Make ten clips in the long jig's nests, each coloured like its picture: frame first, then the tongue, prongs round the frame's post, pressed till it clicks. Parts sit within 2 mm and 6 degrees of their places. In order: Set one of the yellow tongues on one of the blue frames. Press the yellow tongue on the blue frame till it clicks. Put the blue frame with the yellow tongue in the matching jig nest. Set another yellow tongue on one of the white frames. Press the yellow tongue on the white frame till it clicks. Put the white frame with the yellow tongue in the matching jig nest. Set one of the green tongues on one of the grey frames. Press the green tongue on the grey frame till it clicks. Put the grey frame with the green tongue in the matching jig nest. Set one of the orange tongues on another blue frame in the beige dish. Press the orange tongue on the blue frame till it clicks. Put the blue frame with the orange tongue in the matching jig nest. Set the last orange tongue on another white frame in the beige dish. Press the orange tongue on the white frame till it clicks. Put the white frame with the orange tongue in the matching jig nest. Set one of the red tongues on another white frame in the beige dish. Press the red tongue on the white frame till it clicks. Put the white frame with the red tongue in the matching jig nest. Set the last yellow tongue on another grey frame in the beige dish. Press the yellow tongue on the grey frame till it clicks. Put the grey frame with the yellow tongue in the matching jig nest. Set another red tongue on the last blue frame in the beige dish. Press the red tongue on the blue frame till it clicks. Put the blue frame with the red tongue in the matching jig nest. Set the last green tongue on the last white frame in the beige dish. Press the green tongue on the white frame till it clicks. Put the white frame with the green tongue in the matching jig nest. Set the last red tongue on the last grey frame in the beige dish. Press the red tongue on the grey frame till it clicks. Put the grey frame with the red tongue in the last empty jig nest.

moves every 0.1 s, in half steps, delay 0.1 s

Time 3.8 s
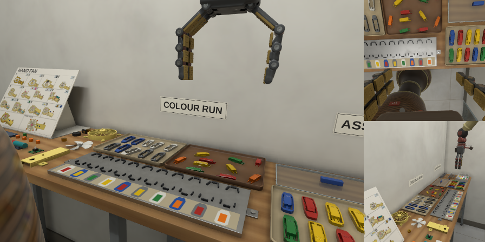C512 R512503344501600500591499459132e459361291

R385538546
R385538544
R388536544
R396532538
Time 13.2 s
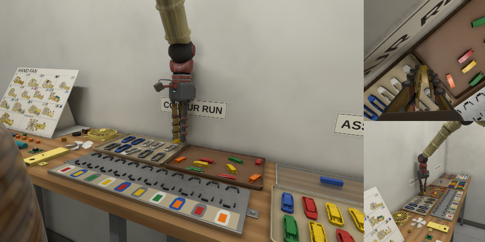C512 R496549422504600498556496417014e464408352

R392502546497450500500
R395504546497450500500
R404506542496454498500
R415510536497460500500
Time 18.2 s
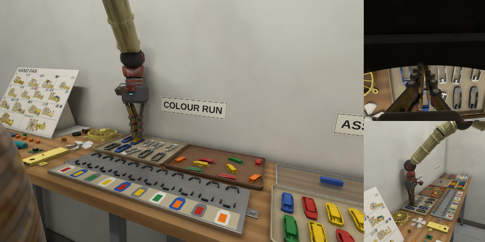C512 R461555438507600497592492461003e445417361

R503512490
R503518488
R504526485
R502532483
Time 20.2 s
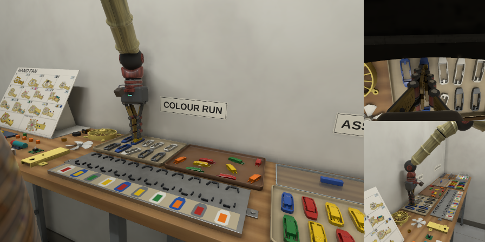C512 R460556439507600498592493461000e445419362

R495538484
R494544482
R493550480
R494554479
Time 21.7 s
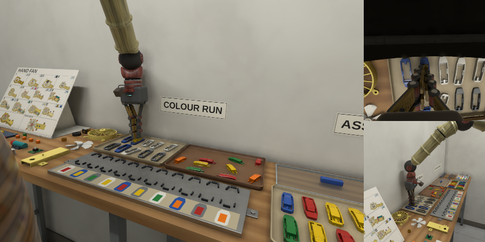C512 R460556439508600498592492461000e445419362

R508538477
R506544475
R508552474
R508554471
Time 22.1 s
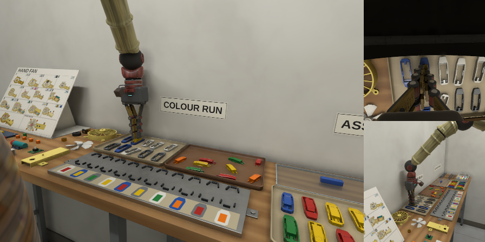C512 R460556439507600499592494461000e446418361

R508558471
hold
hold
hold
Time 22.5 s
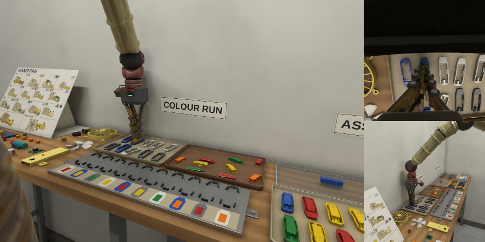C512 R460556439506600500592494461000e446419361

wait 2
R506546475
R506534481
R505522484
R504512489496500498507
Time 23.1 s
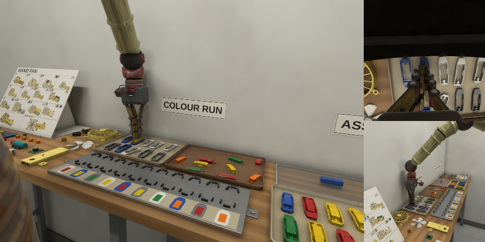C512 R460556439506600499592494461000e446418361

R504504492497500500500
R502498493
R504488495
R499482496
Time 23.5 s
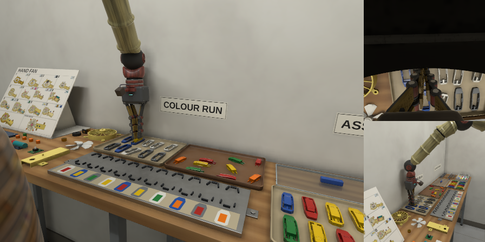C512 R461555439506600497592493460006e446418361

R498484497
hold
hold
hold
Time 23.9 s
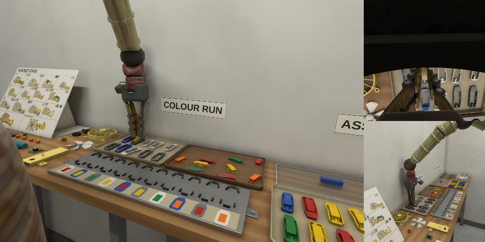C512 R461553438507600497592493461013e445416360

hold
hold
hold
R502496496
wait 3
R502498499500500500494
R502500499
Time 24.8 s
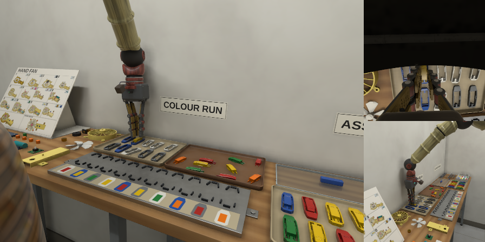C512 R461553438507600497592493461013e445416360

R500502497
R500504497
hold
R500500497
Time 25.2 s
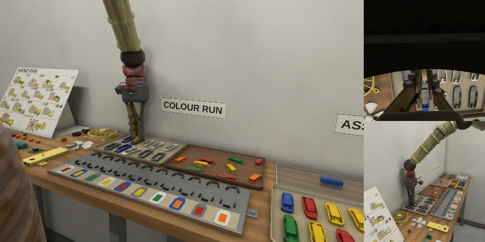C512 R461554439507600497592493461004e445417361

R501502494
R502508493
R501512492
R503516490
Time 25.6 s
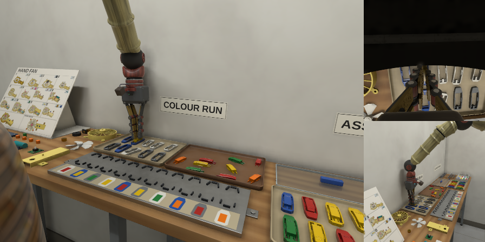C512 R461555438507600497592493461004e445417361

R503522488
R502528486
R501534484
R501540482
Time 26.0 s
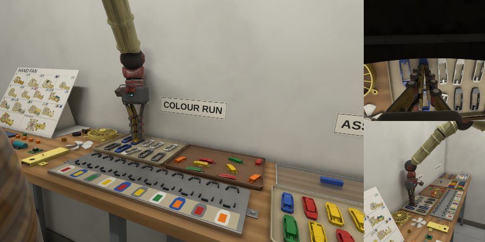C512 R461555438507600498592493461002e446418361

R500544480496500501497
R500546480
R500542480496500501507
R502544479
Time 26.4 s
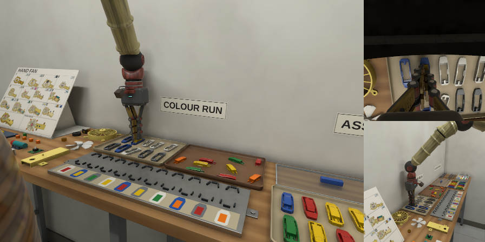C512 R460557438506600499592494461000e446419362

hold
R502544479497500500497
hold
hold
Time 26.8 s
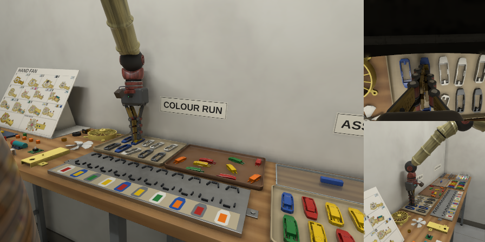C512 R460557438507600499592494460000e445419362

hold
hold
hold
R501532482
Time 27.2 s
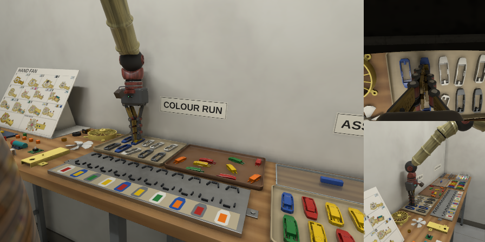C512 R460557438507600499592494460000e445419362

R502522486
R502512489
R504504492498500501526
R505496494500500507500
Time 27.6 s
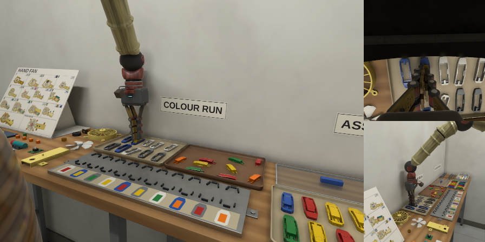C512 R460557438507600498592493460000e445419361

R508488497504500512500
R508488497504500509500
hold
R498500494
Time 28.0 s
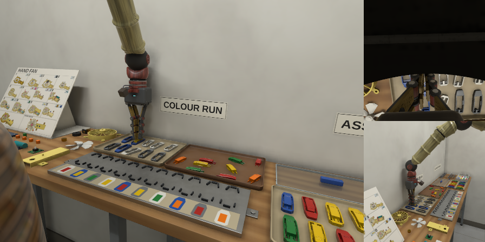C512 R462556438501600500592499460008e448417360

R498506497
R500508497
R503506498
hold
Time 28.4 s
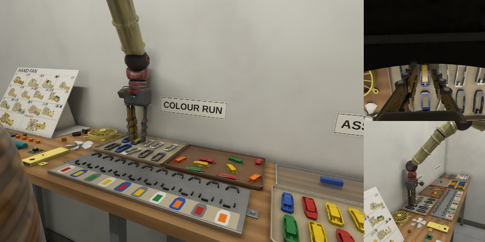C512 R461557438501600500592499460032e448418361

hold
R500496497501500502485
hold
hold
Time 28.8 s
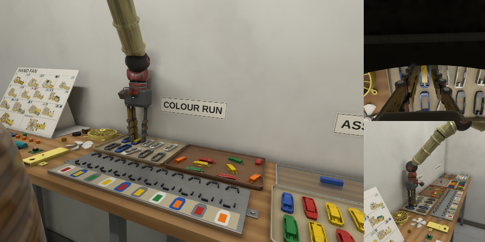C512 R461558438500600500592500460032e448418361

hold
hold
hold
hold
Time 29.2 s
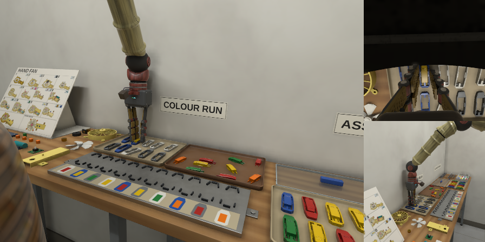C512 R461558438500600500592500460023e448418360

hold
R500496497500500500490
hold
hold
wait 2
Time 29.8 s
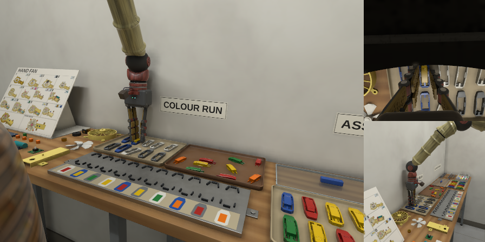C512 R461558438500600500592500460023e448418361

hold
hold
hold
R500478497
R499460496
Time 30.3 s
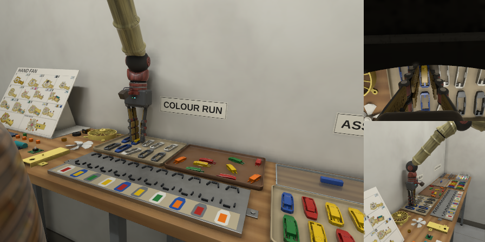C512 R461558438500600500592500460022e448417360

R496458481
R489472458497500500500
R480480433496502501500
R474478415494502502500
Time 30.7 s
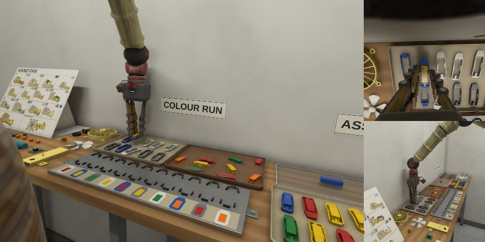C512 R460551433500600500592499460022e447409356

R468484394
R466488385495500504500
R464496379492500503500
R464500382492500503500
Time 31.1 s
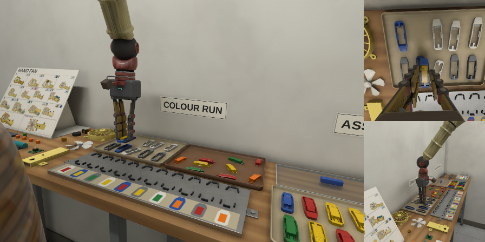C512 R453549411499600497591500460022e444397346

R468508391492502503500
R472510406
R479512428494500502500
R486512451
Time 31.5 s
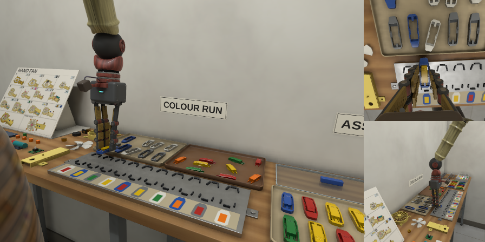C512 R446550392497600493591500459022e442393341

R494508475498500501500
hold
hold
hold
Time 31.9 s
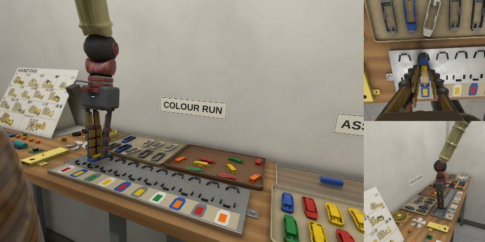C512 R444553386497600492591500459022e441393340

R502500499
R501506502
R501510502
R502508499
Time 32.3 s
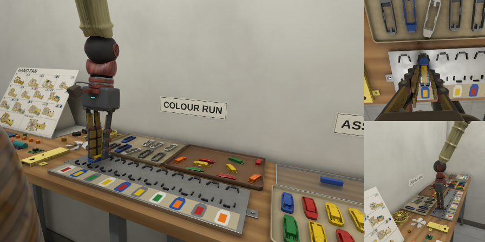C512 R444554386497600492591499459022e441394341

hold
R502500499503500500500
R501498502504502499500
R501498502504502499500
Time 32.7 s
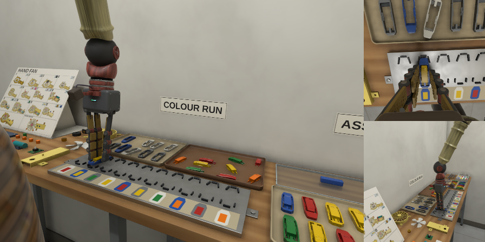C512 R445555387497600493591500459022e441394341

R500498500506502498500
R500500497508500497500
hold
R502498496502498499500
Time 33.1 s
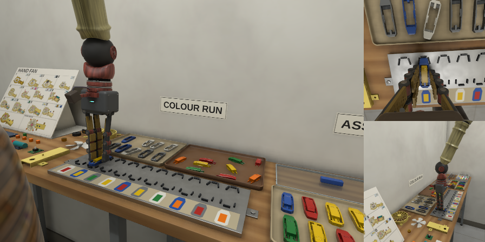C512 R444556387499600497591500458022e440394340

R502498496502496499500
R502498496502496499500
R500498497502498499500
R500500497504500499500
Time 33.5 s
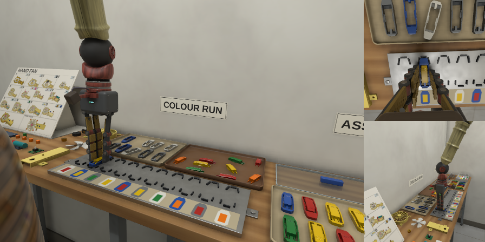C512 R445556387499600498592500460022e440394340

R499502496504502499500
hold
R500498497
hold
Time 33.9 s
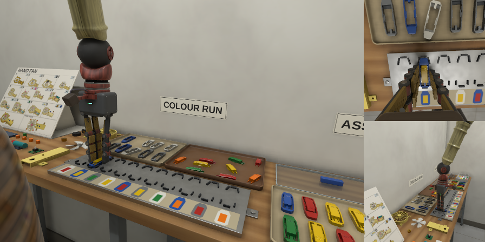C512 R444556386500600500591500459022e440394340

hold
R500498497500500500510
R500498497500500500509
hold
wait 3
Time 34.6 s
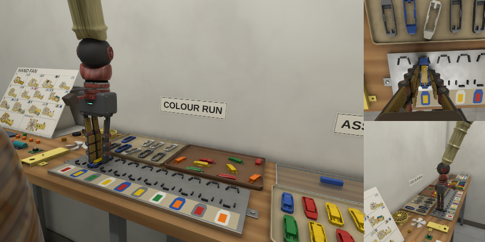C512 R444557386500600500591500459029e440394340

hold
hold
R502486499
R502468499
R512460499500498500493
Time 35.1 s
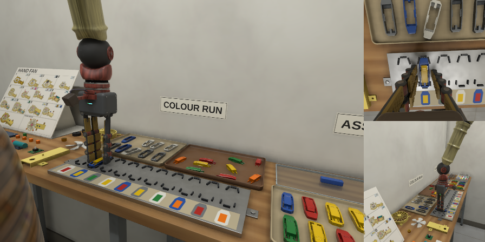C512 R444556386500600500591500459031e440393340

R528468497500496500500
R553482498500490500500
R580486500500486500500
R603486500500482500500
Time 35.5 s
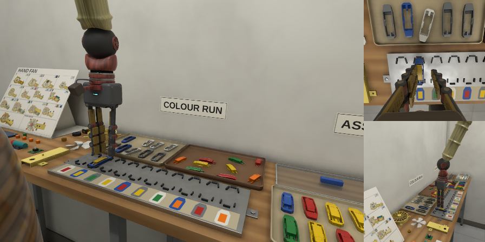C512 R452550386500600500593500464031e446389336

R616488498500478500500
R623490498500476500500
R623492498500476497500
R624494499500476497500
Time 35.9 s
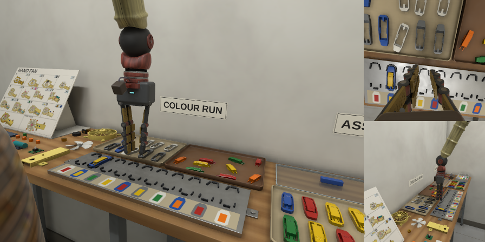C512 R476548386499600500598501479024e460390334

R623496498500476497500
R623498498499476498500
R624500499500476497500
R624504499502476499500
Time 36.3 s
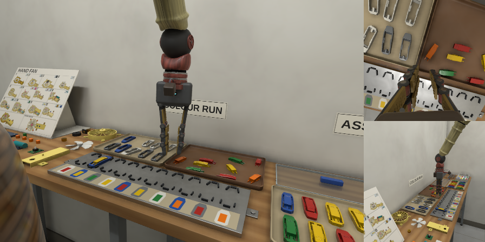C512 R502548386499600500600501496024e474394333

R623506498502476499500
R617508500500478497500
R606510498500480497500
R584508499500484497500
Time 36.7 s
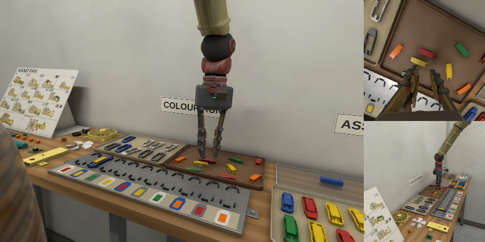C512 R527550386499600500599501512024e487402332

R559508498500488497500
R532506499
R512502499
hold
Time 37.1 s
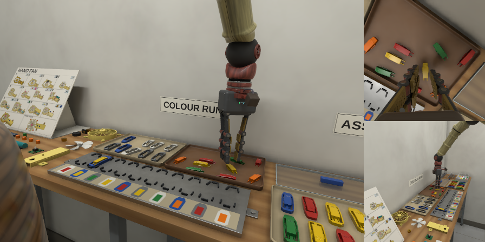C512 R538552386500600500598500520024e492406332

R497496500
hold
R497496500500498500500
R497498500500500500500
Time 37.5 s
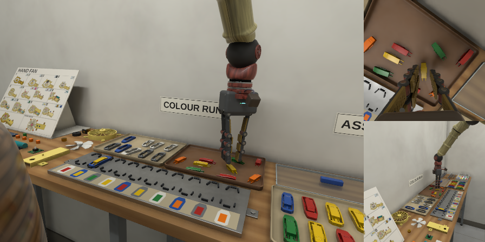C512 R538552386500600500598500519024e492405332

R499508498500502500500
R498516497500506500500
R496520495
R499514498
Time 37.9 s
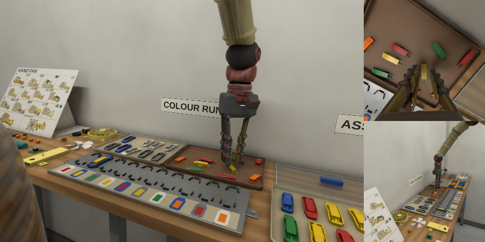C512 R538555386500600500598500517024e492408333

R499510498
R499506498
hold
hold
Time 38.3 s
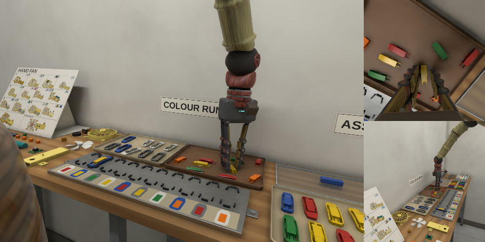C512 R538557386500600500598500517024e493409334

R499496498500500500484
hold
hold
hold
hold
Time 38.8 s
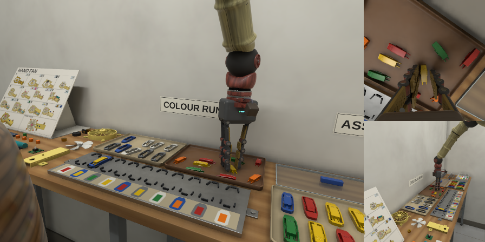C512 R538558386500600500598500517020e493409334

hold
hold
hold
hold
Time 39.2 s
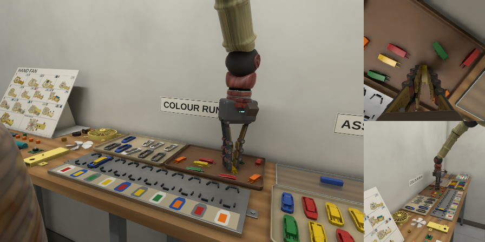C512 R538558386500600500598500517014e493409334

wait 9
R494498499
hold
hold
hold
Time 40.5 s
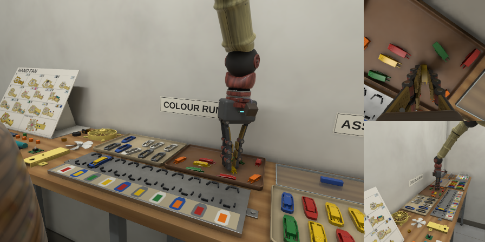C512 R538558386500600500598500517013e493409334

R499478498
R496460501
R484456512500506500500
R466470525501514502500
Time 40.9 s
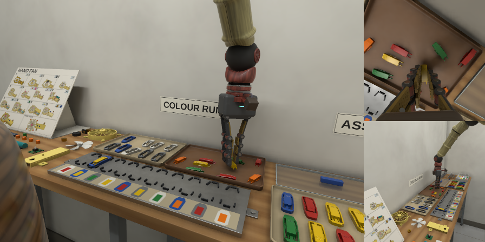C512 R537552387500600500599500516013e491405333

R444482545501524502500
R424484562502532503500
R410486573501538504500
R402488579502540506500
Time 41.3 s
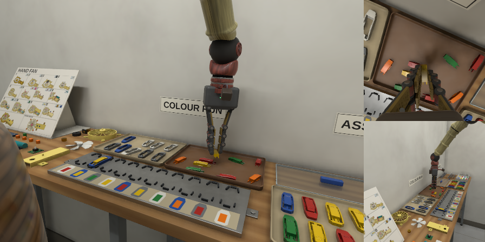C512 R525550397499600501600501498013e486404336

R400496583502542506500
R400502583503542508500
R408508574502540509500
R421510564502534506500
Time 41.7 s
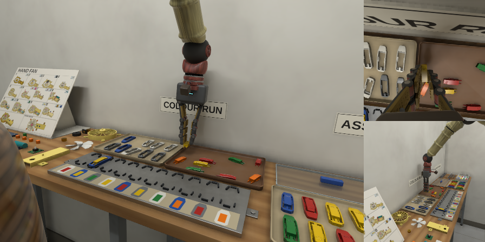C512 R503550416495600503594506466013e473407346

R440514547501526504500
R461512532502518503500
R482506513
hold
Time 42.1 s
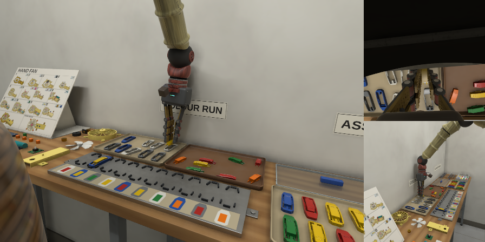C512 R493553424493600504588508453013e469411351

R500496497501500502500
hold
hold
hold
hold
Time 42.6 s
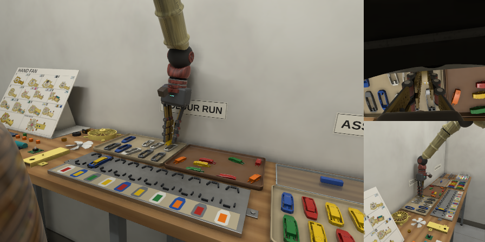C512 R493553424492600504588509453013e469411351

R502496496
R504496495
hold
hold
hold
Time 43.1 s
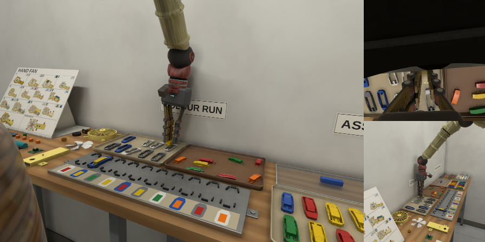C512 R493553424492600504588509453013e469411351

R502504496500504500500
R502512496500506500500
R502514496
R502510496
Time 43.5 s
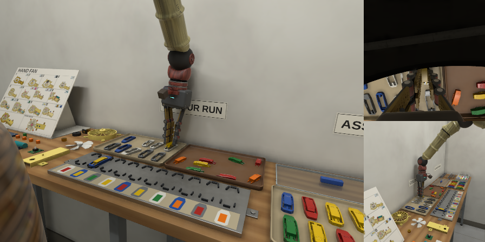C512 R494555424492600504587509451013e470413351

hold
hold
R504502495
hold
